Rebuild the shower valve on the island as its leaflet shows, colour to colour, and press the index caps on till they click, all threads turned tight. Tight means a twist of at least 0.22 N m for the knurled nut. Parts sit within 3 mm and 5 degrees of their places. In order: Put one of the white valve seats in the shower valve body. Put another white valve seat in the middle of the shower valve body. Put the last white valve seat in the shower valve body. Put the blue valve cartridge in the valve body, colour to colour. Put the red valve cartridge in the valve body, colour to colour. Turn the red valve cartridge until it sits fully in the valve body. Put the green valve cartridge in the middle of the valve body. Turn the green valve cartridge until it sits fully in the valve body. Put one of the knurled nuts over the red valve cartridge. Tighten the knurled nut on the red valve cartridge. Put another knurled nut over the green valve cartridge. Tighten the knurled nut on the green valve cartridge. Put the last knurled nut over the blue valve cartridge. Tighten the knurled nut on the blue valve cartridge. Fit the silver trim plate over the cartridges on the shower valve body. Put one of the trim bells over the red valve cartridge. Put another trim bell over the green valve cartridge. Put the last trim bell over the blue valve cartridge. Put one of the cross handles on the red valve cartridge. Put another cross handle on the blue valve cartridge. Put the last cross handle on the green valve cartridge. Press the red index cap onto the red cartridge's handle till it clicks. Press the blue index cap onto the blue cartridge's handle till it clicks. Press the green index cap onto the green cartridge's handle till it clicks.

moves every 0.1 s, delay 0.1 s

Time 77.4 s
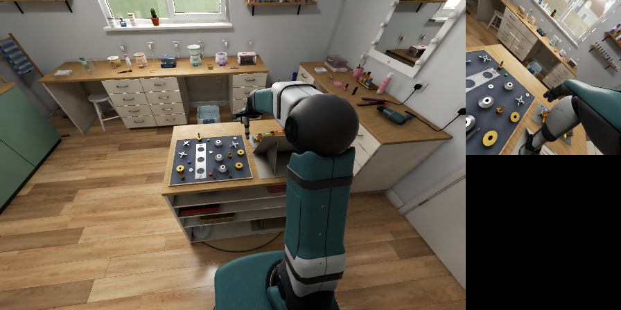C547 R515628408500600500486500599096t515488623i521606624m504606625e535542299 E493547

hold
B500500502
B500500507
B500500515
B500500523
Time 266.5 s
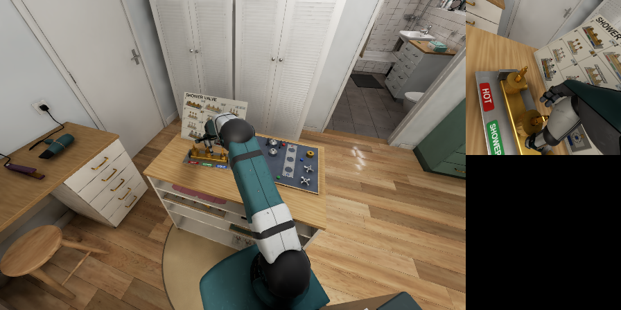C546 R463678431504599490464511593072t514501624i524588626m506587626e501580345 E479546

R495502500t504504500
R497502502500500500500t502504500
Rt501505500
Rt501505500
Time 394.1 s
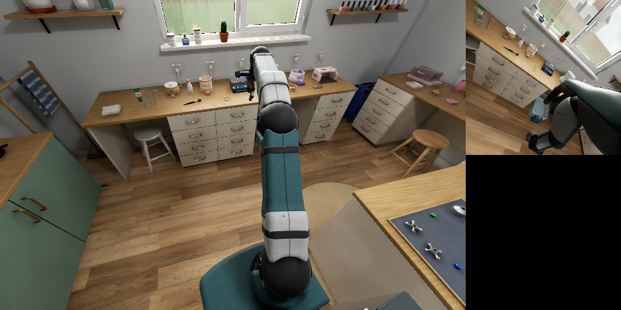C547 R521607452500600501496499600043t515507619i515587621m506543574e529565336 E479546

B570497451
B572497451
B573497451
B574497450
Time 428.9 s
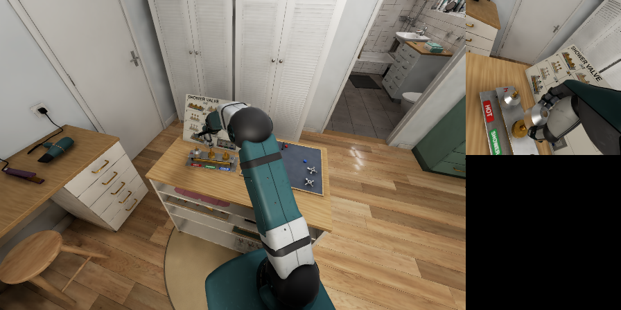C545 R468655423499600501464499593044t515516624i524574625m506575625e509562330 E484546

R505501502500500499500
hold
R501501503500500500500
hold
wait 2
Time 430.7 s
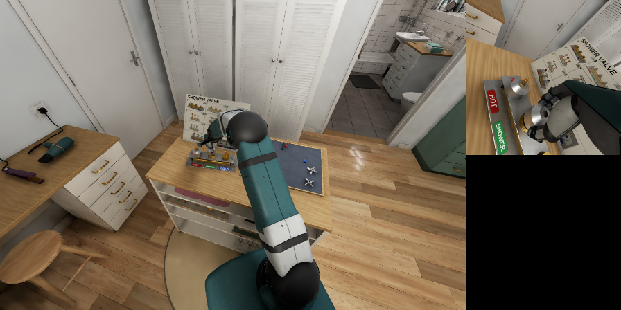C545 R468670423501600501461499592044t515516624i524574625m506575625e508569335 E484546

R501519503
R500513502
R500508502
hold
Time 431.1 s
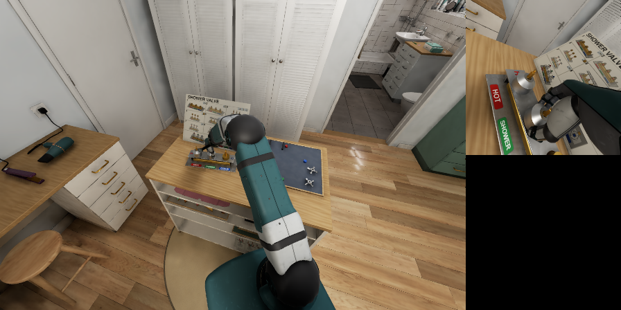C545 R468676423501600502461499592044t515516624i524574625m506575625e507572337 E484546

Ri500495499m499494498
hold
Rt501509499i500497500m500496499
Rt500503500i500499500m500499500
R501503503t500499500i500501500m501501500
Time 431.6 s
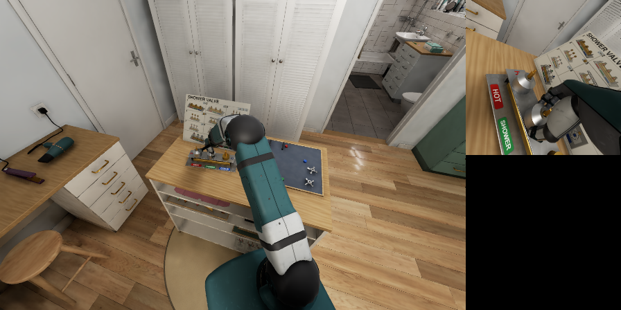C545 R468676423501600502461499592045t515516625i524575625m506575625e507572337 E484546

Rt500497500i499503500m500503500
R500500503t500495500i499505500m500505500
R500488502t500490500i499512500m500512500
R503474501500501500500t500493500i500509500m500509500
R518464497500504501500t500497500m500505500
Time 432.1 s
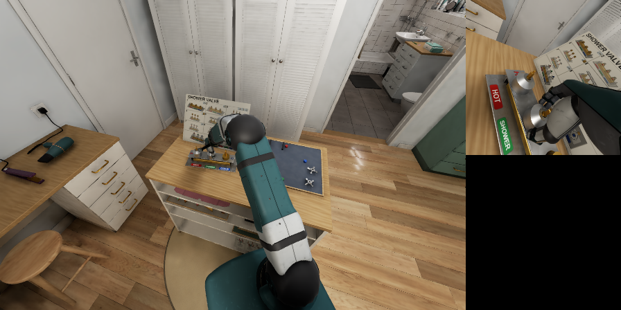C546 R469672423501600502461499592061t515508625i523584625m506584625e508568335 E484546

R534461493499507501500
R550475487499510502500
R561492483499513502500
R566501482498515503500
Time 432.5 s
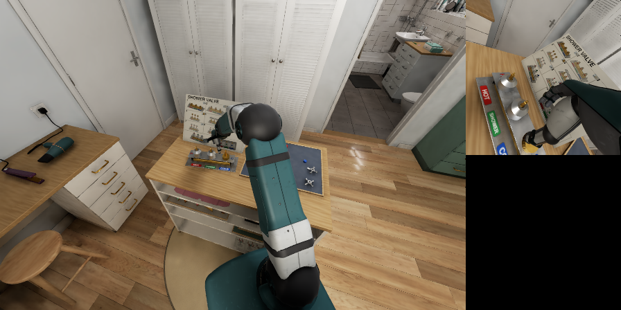C545 R485659418498600501473498596064t515507625i524586625m506586625e518556326 E484546

R568503482498516503500
R568503481499516502500
R567503481499517502500
R566506482499517502500
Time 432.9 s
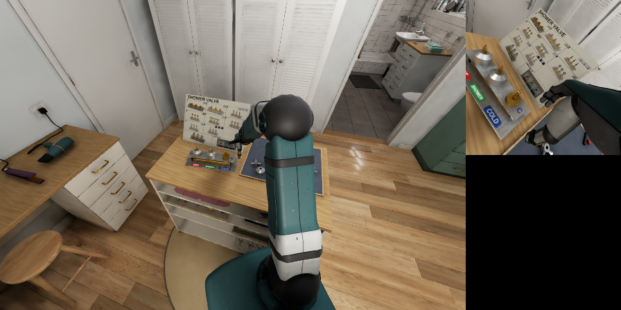C545 R518659408493600501500499600064t515507625i524586625m506586625e529549320 E484546

R561509483499516502500
R545516488500513501500
R527519493500508500500
R512514498
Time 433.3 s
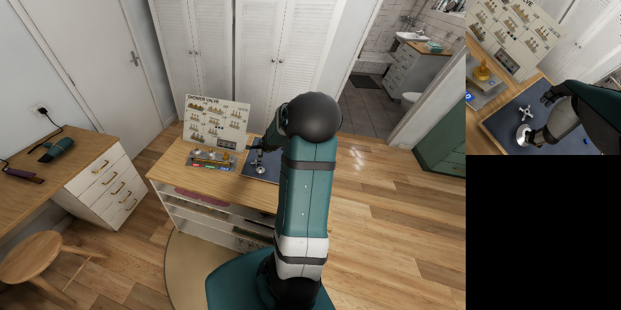C545 R537663402491600503518499598064t515507625i524586625m506586625e536548319 E484546

hold
R498502502
hold
hold
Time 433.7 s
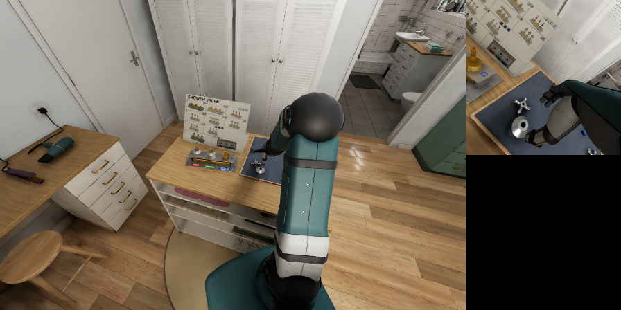C545 R540666402491600502519499598064t515507625i524586625m506586625e537549319 E484546

hold
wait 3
R493502502
R491502502
hold
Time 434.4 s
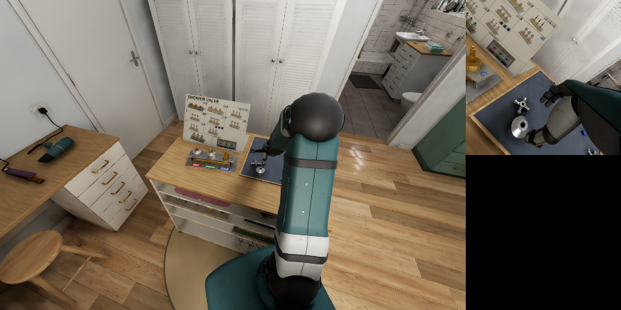C545 R539666402491600502519499598064t515507625i524586625m506586625e537549320 E484546

R493501502500501500500
R494501502
hold
hold
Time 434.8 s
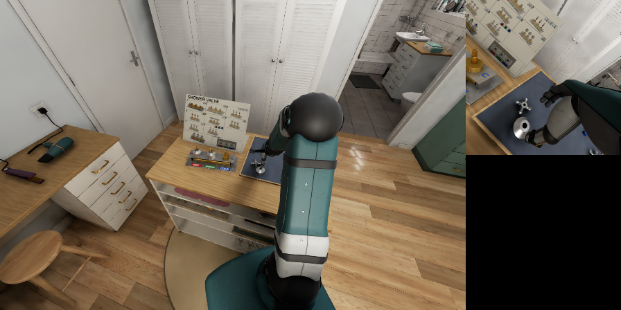C545 R539666402490600503519499598064t515507625i524586625m506586625e537549319 E484546

R494515501
R493530501
R492539501500499499500
R493540501
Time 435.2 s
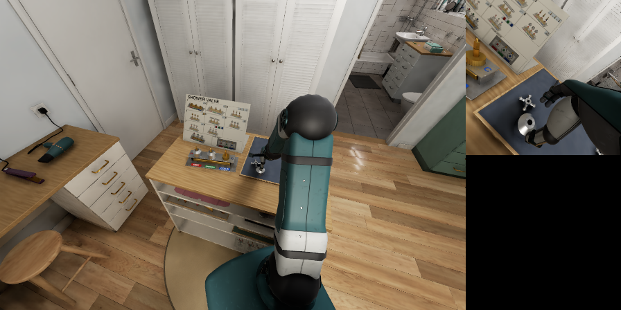C545 R538676401491600502518499598064t515507625i524586625m506586625e537554326 E484546

R494533501
R495524502
R495513502
hold
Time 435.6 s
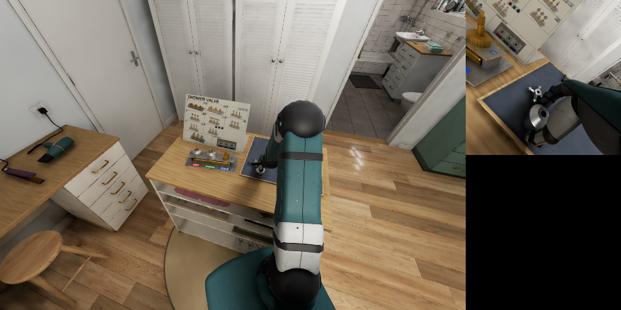C545 R538686401491600503518499598064t515507625i524586625m506586625e537560332 E484546

hold
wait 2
Rt500505500i500495500m500495500
hold
Ri500495500m500495500
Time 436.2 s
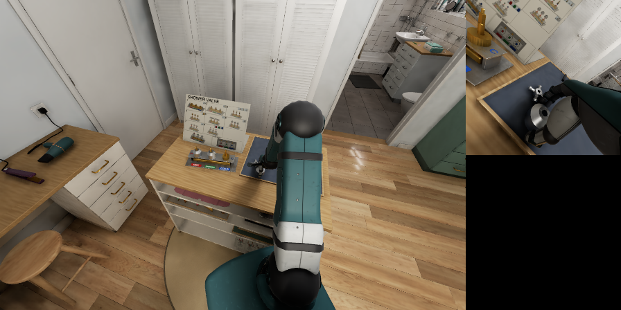C545 R538686401491600503518499598060t515509625i524584625m506584625e537560332 E484546

Rt500504500i500495500m500495500
Rt500504500i500495500m500495500
Ri500495500m500495500
Rt500504500i500495500m500495500
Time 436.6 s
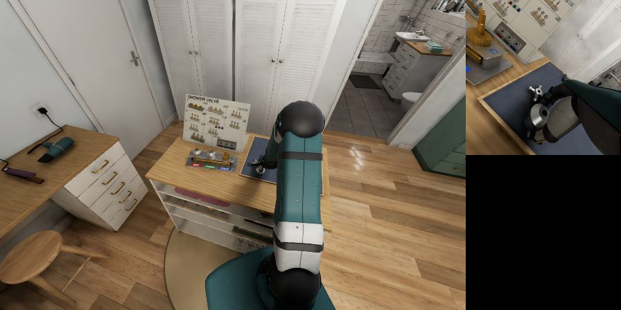C545 R538686401491600503518499598049t515514625i524578625m506578625e537560332 E484546

Rt500504500i500495500m500495500
Rt500499500i500499500m501500500
Rt500504499m500499499
Rt500509499i500498500m500497499
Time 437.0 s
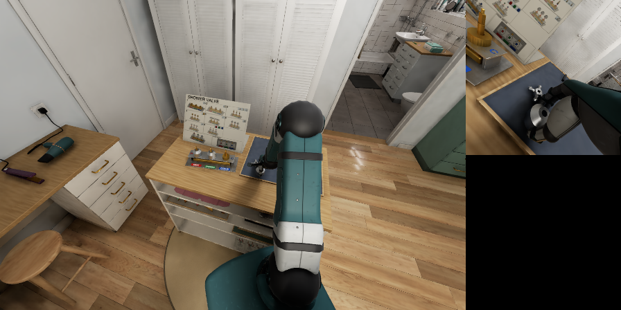C545 R538686401491600503518499598047t515514625i524575625m507576625e537560332 E484546

Rt501512498i500496499m500495498
R495495502
R495482502t501511499i499494499m500493499
R489468501500499500500
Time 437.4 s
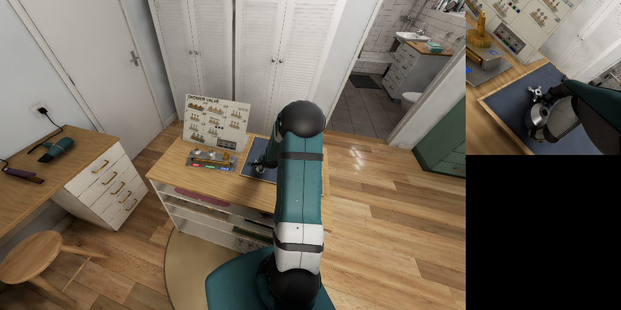C546 R538682401491600503518499598044t515516624i524575625m507576625e537557330 E484546

R478456499499497500500
R462456500499493500500
R446467503500490500500
R437478512500488500500
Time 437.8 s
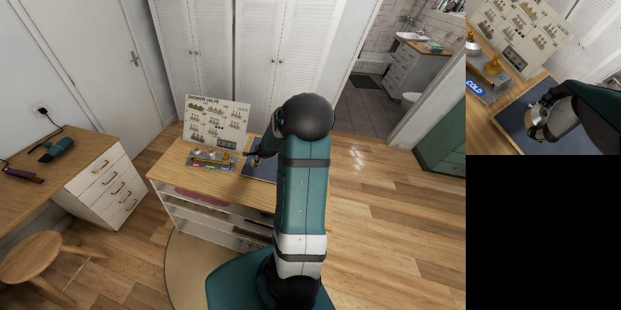C545 R524665401490600502508499600044t515516625i524574625m507575626e531548319 E484546

R436484524500488500500
R439486532500489500500
R443487536500491500500
R451489534500493501500
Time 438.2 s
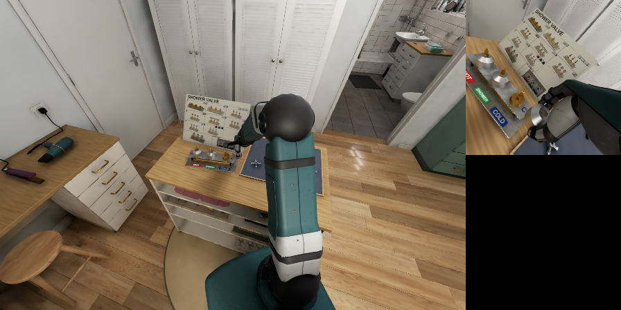C545 R497657414491600500491499600044t515516625i524574625m507575626e523551322 E484546

R462493528501495501500
R476496519
R489499509500499500500
hold
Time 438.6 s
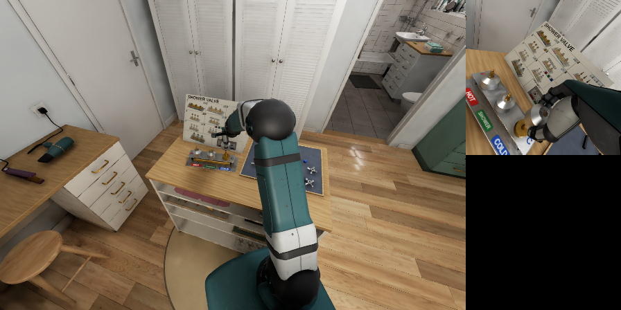C545 R489655420490600499487499599044t515516625i524574625m507575626e519556326 E484546

hold
R498501502501500500500
hold
hold
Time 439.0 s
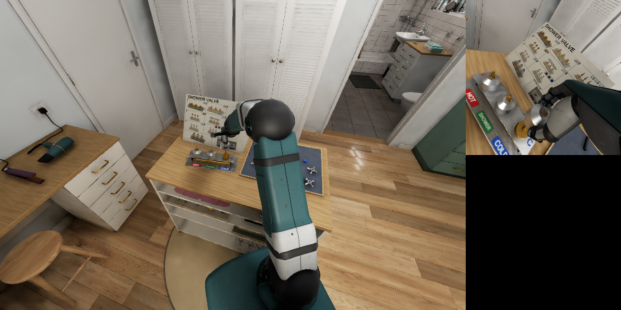C545 R489655420490600500487498599044t515516625i524574625m507575626e519555326 E484546

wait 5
R501501501
R503501501
hold
hold
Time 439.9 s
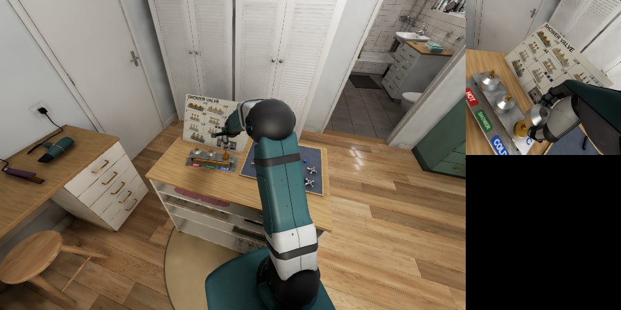C545 R490655419490600500487498599044t515516625i524574625m507575626e519555326 E484546

hold
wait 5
R498510502500498498500
R498519503500496497500
R498523503
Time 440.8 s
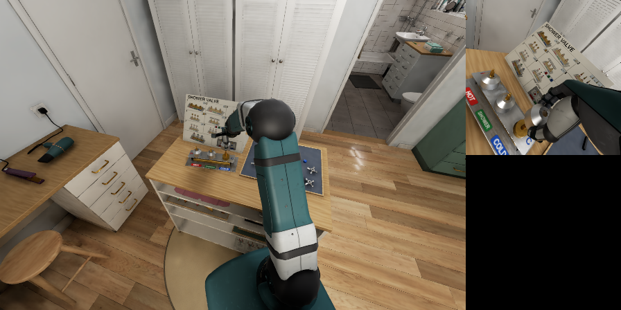C545 R490658420492600500485499599044t515516625i524574625m507575626e518557328 E484546

R499522502
R499522501
R499522502
R499523502
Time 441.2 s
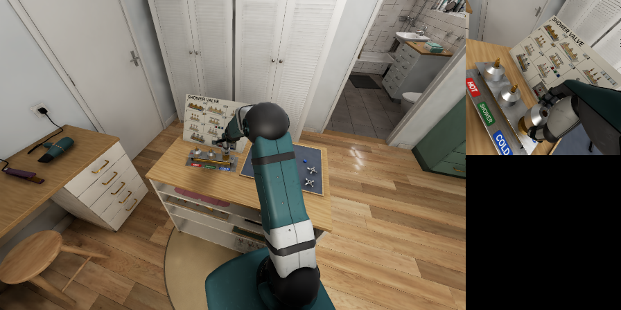C545 R489667420493600500484499599044t515516625i524574625m507575626e517561332 E484546

R499523502
R499519502
R499513502
hold
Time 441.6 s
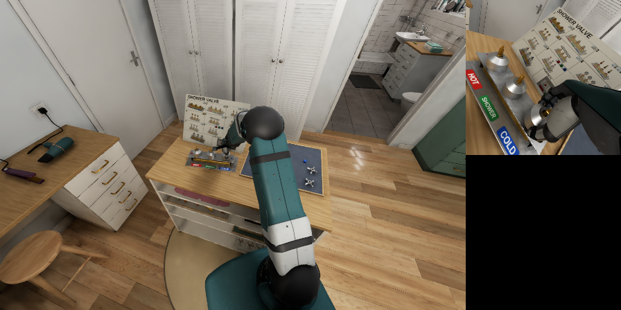C545 R489675420493600500484499599044t515516625i524574625m507575626e516565335 E484546

R499503502
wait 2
R499503502t501509499i500497500m499495499
Rt500503500i500499500m500498500
Rt500499500i500501500m500501500
R499501502t500497500i500503500m500503500
R499494502t500495500i500505500m500505500
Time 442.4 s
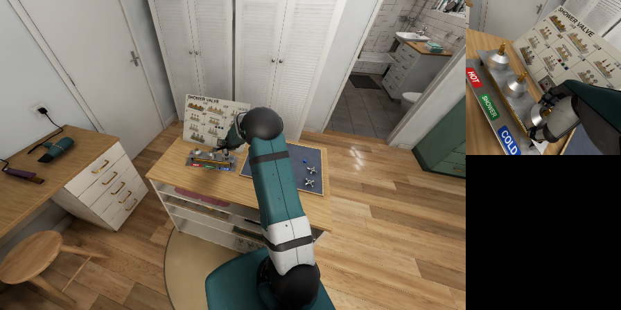C545 R489675420493600500484499599049t515513625i524576625m506577626e516565335 E484546

R499483502t500492500i500509500m500510500
R500473501t500496500i500507500m500507500
R500467501
R499471502t500501500
